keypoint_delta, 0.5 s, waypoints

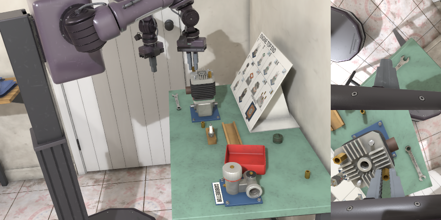R 54 545 1386, 0 100 0, -94 0 34, 12. L -123 605 1560, 0 100 0, 78 0 63, 0. Base. Camera 755, -5 47 88, 99 11 0

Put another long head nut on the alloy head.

R501501501473500493528500511 L501500500502500503495500497 B500500500
